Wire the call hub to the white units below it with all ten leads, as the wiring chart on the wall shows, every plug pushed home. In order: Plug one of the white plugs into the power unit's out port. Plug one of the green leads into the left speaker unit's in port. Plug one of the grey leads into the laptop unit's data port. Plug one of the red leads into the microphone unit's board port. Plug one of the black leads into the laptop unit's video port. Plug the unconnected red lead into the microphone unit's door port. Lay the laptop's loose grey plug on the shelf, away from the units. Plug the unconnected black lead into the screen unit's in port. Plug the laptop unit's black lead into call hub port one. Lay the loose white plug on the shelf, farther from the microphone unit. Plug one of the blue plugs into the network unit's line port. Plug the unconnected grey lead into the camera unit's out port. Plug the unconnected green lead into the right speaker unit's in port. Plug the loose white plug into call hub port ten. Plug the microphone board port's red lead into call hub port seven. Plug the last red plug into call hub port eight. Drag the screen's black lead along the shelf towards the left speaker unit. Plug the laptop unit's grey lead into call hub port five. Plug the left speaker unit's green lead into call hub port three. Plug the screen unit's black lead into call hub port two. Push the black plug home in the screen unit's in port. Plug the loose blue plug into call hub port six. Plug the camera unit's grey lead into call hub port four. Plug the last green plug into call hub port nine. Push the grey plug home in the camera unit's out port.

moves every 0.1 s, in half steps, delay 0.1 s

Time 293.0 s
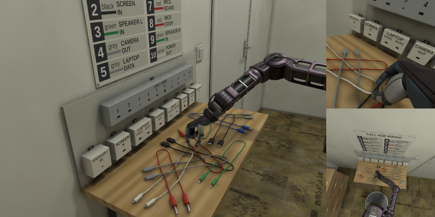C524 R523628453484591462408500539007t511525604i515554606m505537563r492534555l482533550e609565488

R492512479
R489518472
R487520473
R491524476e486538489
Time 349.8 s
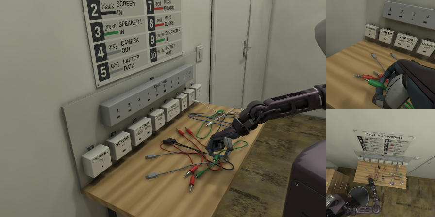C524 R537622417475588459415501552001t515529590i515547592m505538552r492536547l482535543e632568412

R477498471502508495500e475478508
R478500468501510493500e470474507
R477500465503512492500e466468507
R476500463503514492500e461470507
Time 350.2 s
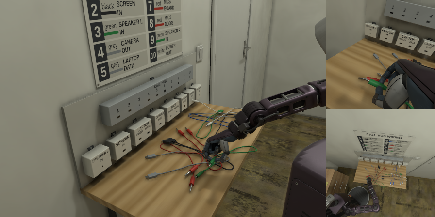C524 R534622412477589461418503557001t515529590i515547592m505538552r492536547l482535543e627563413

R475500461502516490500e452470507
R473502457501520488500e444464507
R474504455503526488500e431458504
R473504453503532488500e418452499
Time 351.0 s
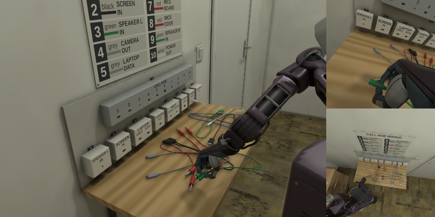C524 R524624396480593471444513582001t515529590i515547592m505538552r492536547l482535543e599546413

R487514464494560483500t501513493i503487492e383446445
R492516469493566481500t502512494e394462444
R497516475491566482500t502514492i503486491e417484455
R499514483490562483500t503517490i504484489e442500472
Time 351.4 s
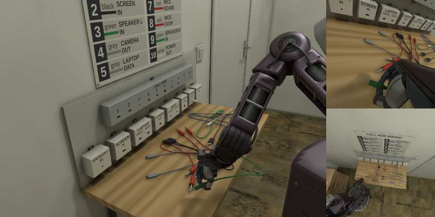C524 R522627389480595476484521596001t513529590i515547591m505538552r492536547l482535543e576535403

R502512490487556486500t503516491e465508488
R503508496489550490500t502511494i502488493r499501499l500500499
R504504500489540492500t502512494
R503502501492528493500t502511494i502489493
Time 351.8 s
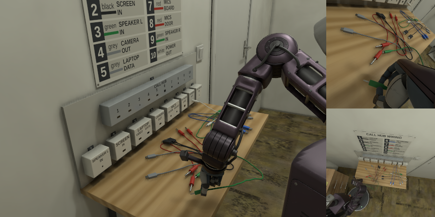C524 R522629387479595476525529592001t513529590i516547591m505538552r492536547l482535543e567536400

R503500501496518495500
Rr500500501
hold
R499500498500500500500
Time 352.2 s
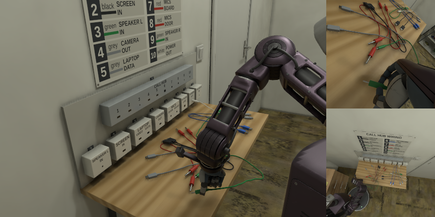C524 R522630387479595476539531587001t513529590i516547591m505538552r491536546l481535542e567537400

hold
hold
B502501501
B509504507
B522509517
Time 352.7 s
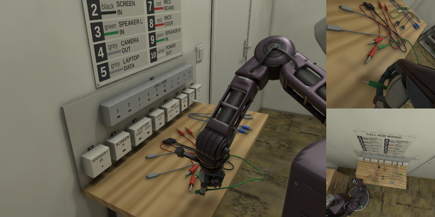C524 R522630387479595476539531587001t513529590i516547591m505538552r491536547l481535542e567537400

B535515529
B546521537
B554525544
B558526546
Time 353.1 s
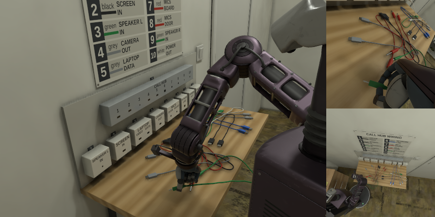C524 R503630393481595474532531590001t513529590i516547591m505538552r491536547l481535542e549537408

B558526547
B554525543
B546521537
B535516528
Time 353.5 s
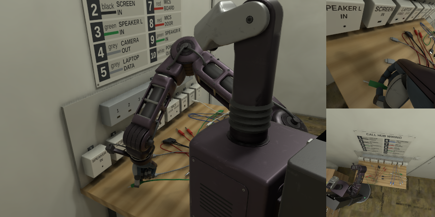C524 R471630399485595471520531593001t513529590i516547591m505538552r491536547l481535542e516537420

B522509518
hold
hold
hold
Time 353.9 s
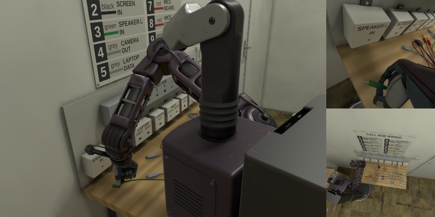C524 R461630399486595471516531594001t513529590i516547591m505538552r491536547l481535542e501537423

hold
hold
hold
Rt504512494i502490494l501500501
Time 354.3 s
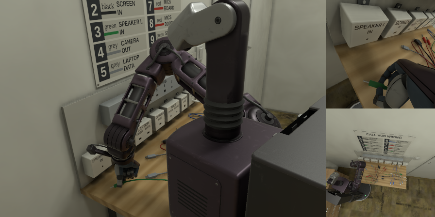C524 R462630399486595471516531594001t513529590i516547591m505538552r491536547l481535542e501537423

hold
hold
hold
hold
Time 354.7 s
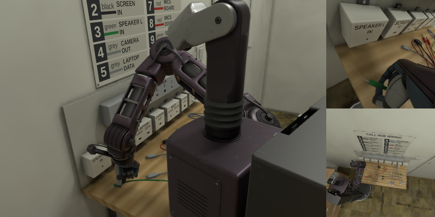C524 R462630399486595471516531594001t514529590i516547591m505538552r491537547l482535543e501537423

R500500500504504503500
R502500504508512507500
R504498509516522515500e491494486
R507496514525532519500e483496479
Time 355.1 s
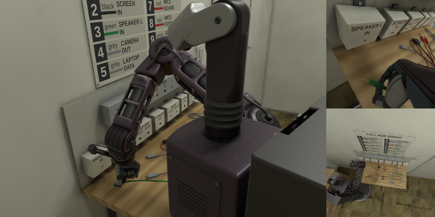C524 R462630400481595475520528594001t515529590i516547591m505538552r491537547l482535543e501537422

R507492519534540524500e473498466
R503488521541542525500e463500455
R501480520544542523500t501512494i502489494e459502446
R499478516540536519500t502514492i503487492e463502449
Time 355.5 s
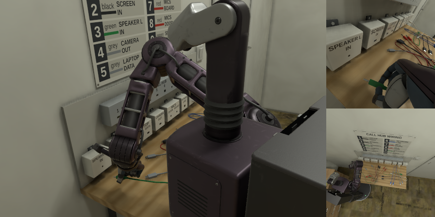C524 R462628405463593506542511590001t515529590i516547591m505538552r491537547l482535543e496536416

R498482510528522513500t502517490i503484490e474502464
Rt503516490i503485490r500500499
Rt502511494i502490494l500500499
R499500498500502500500
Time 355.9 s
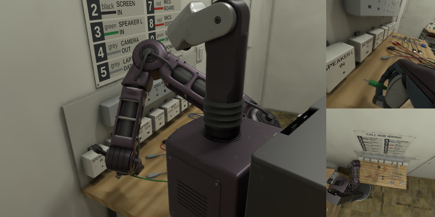C524 R462625408458587526553500585001t514529590i516546592m505538552r491536547l482535543e491536409

hold
Rl500500501
R495502503502502499500
R485506510502506499500
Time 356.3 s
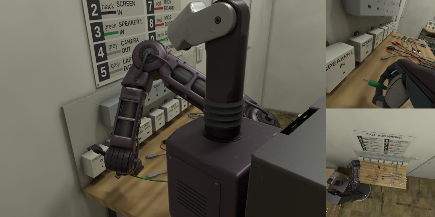C524 R462625408458587526554500584001t514529590i516547592m505538552r491536547l481535542e491537409

R472512516501512502500
R463516520501516502500
R461512521501512502500
R467506518501506502500
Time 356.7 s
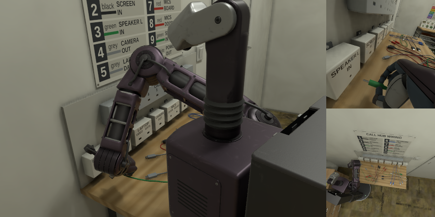C524 R456627412461587531561500579001t514529590i516547592m505538552r491536547l481535543e489540409

R478500510
R491500504
hold
hold
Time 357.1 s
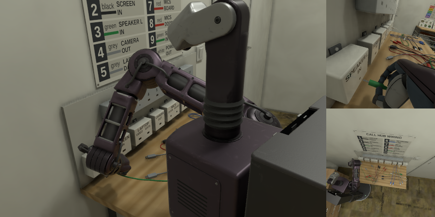C524 R452628414461586531562500578001t514529590i516547592m505538552r491536547l481535543e488542410

R499498498
R495498503498504496500
R489498505496506495500
R486500509
R486500509499502498500
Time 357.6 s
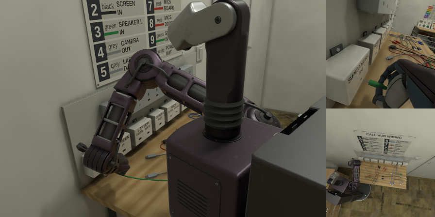C524 R451628415463587531564500577001t514529590i516547592m505538552r491536547l481535543e488543410

hold
Rt503513493i502488493
R497500499t503515492i502486491
Rt503517490i503484489
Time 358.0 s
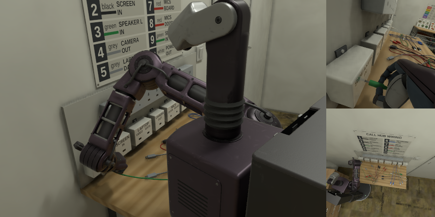C524 R449628416464588531565500576001t514529590i516547592m505538552r491536547l481535543e487544410

Rt504519488i504482487
Rt504521486i504481485
Rt505523484i505479483
R496500502501498502500
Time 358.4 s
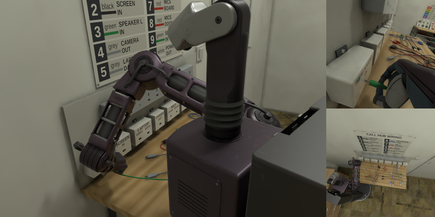C524 R449628416464588531564500576001t513529590i516547592m505538552r491536547l481535543e487544410

R492502506501492506500
R487502510500494509500
R482500513499500507500
R478498515497504504500e502512513
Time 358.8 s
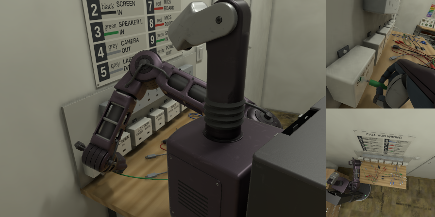C524 R448628416460587530562502578000t513530590i515547592m505538552r491536547l481535543e488544411

R474500515497506504500
R474502515
hold
Rt507521486
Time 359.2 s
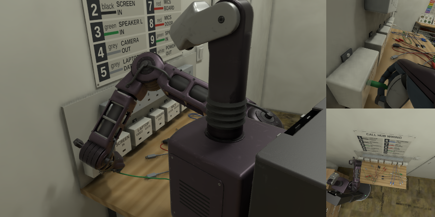C524 R446628418459586530565505576000t510531589i516547591m505538552r491536547l481535543e488545413

hold
R484500508500500500500
hold
hold
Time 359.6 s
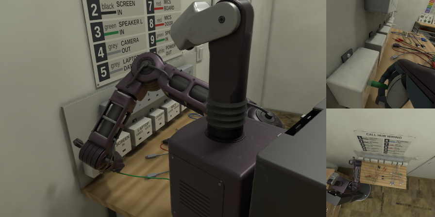C524 R446628418459586530565505576000t510531589i516547591m505538552r491536547l481535543e488545413

R489500505t506516490i504483488
R493500503t502506498i501493497
R496500500t500499500i500501500
R499500498t500497500i500503500
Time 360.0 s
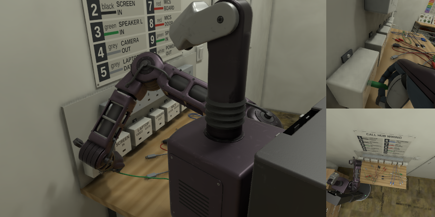C524 R446628418459586530565505576000t509530589i515547591m505538552r491536547l481535543e488545413

Rt500495500i499504499
R503500496t503493501i499507500m500499504r500499503l501498502
R513494490t504496501m500499505l501497503
R525484482t504498501m500500505r500498506l500499503
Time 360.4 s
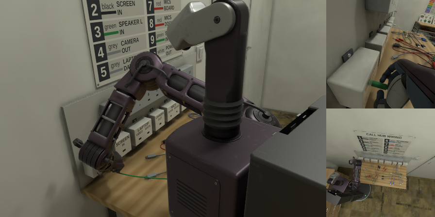C524 R446628418459586530565505576010t510524589i515554591m505537555r491536548l482534544e488545413

R541472474t503500501i500501500m500500505r500499503l500500502e514462487
R554466465i500499500m500500504l500500501e517452481
R559464461i500499500m500499504r500500502l501500501e519450480
R559464461l501500501e518454482
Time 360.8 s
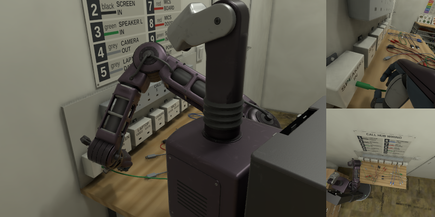C524 R455622412459586530565505576011t514523590i514556592m505537561r491534552l482533547e491538411

R547470469l500500501e517464485
R535478477r500500502l500500501e513474490
R518488487l500500501
R506496495l500500501
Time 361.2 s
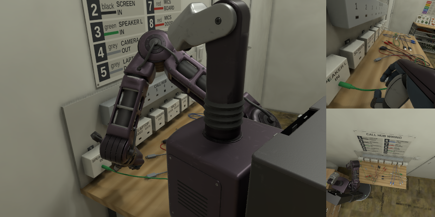C524 R463617407459586530565505576010t514523591i514555592m505536562r491534554l482533548e494531408

Rl500500501
hold
Rl501500501
B499500497
B497501487
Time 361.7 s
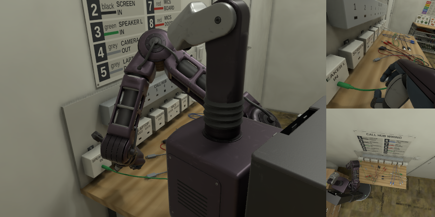C524 R464617406459586530565505576010t514523591i514555592m505536562r491534555l482533549e494530408

B494503471
B492505456
B489506444
B487507433
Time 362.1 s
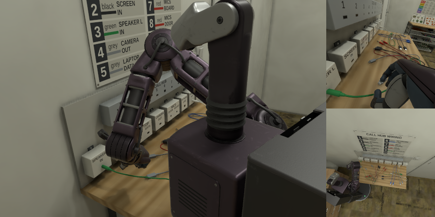C524 R470617409461586532570505571010t514523591i514555592m505536562r491534555l482533550e500530408

B486507426
R501498497 B485508422
B485508423
B486508426
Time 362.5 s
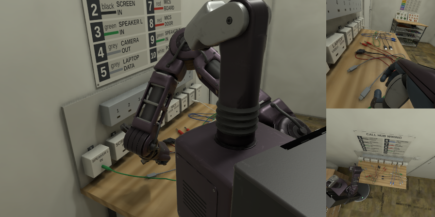C524 R488617413468586540583505556010t514523591i514555592m505536562r491534555l482533550e517530406

B487507432
B489505443
B491504455
B494503469
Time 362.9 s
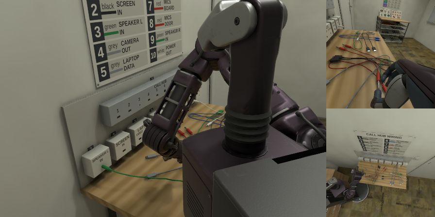C524 R505617414477586545592505539010t514523591i514555592m505536562r491534555l482533550e533530402

B497502485
hold
hold
hold
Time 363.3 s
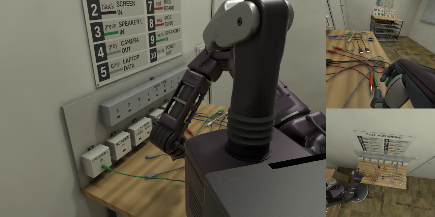C524 R510617414479586546594505533010t514523591i514555592m505536562r491534555l482533550e537530400

hold
hold
hold
R492504502496496502500
R478510506489488505500
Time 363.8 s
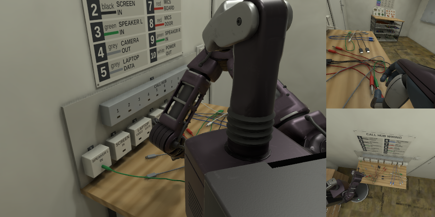C524 R510617414479586546594505534010t514523591i514555592m505536562r491534555l482533550e537530400

R463518511479476508500
R447524519473466513500
R433526527470454516500
R426524535472442520500
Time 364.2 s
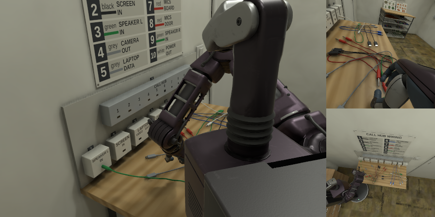C524 R503620416469590532588514545010t514523591i514555592m505536562r491534555l482533550e540533404

R425520547477432522500
R430514558487428524500
R442510570498424523500e566556542
R460508579509422523500e574564540
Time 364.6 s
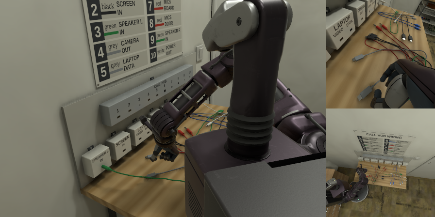C524 R487625424450587499558534574010t514523591i514555592m505536562r491534555l482533550e550541412

R480508585520426519500e574566534
R499510587529432515500e569562525
R515514583536438510500e567564519
R527518576537446504500e561558513
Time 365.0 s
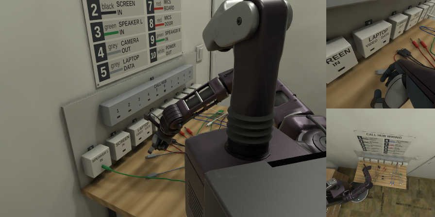C524 R482626440446582480509529595010t514523591i514555592m505536562r491534555l482533550e564554419

R533520564536456501500e550546507
R533518551530466499500e539536503
R525514534523476498500e529526501
R516508519515486499500e522520500
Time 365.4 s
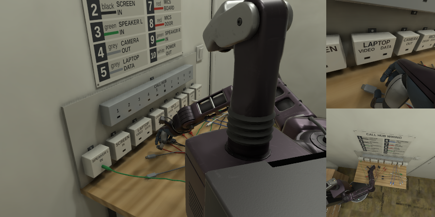C524 R489631454451586483478506597010t514523591i514555592m505536562r491534555l482533550e574563420

R505502506
hold
hold
hold
R488512494t500498500i500503500
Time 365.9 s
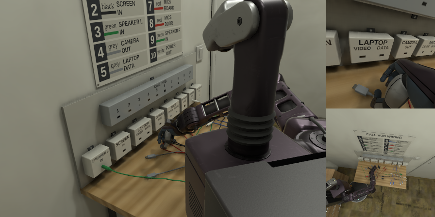C524 R491632457453587486471500596010t514523591i514555592m505536562r491534555l482533550e576565420

R476524491
R468534489t500498500
R468534489
R476530491
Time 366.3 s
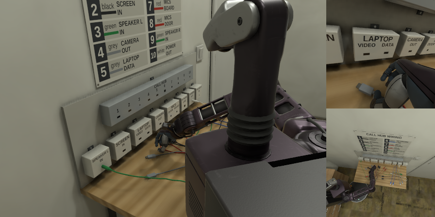C524 R487636456453587486471500596013t514522591i514558592m505536562r491534555l482533550e573569421

R486526493
R493522494
R496518497
R496512497
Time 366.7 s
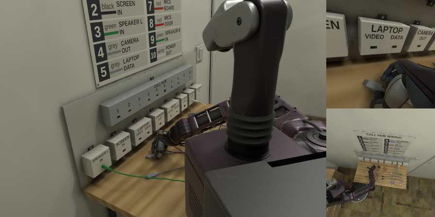C524 R484642455453587486472500596014t514521591i514558592m505536562r491534555l482533550e570575421

hold
hold
Rt500505500i500495500
hold
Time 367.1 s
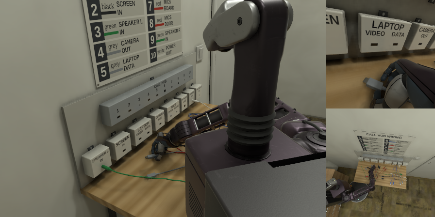C524 R484643455452587486472500596014t514521590i514558591m505536562r491534555l482533550e570576421

Ri500495500
Ri501495500
Ri501495500
Rt500502498i501496498
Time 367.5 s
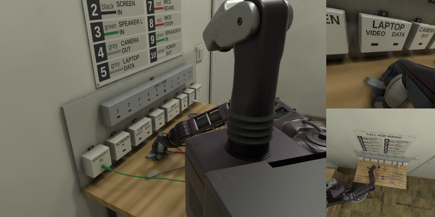C524 R484643455453587486472500596007t515525590i515552592m505536562r491534555l482533550e570576421

Rt501512494i502489493m500500498r500500498l500500499
Rt502519490i503483488m500500497l500500498
R499496498t501514493i502487492r500500497l501500498
R502484499t500509496i501491495m500500497l501500498
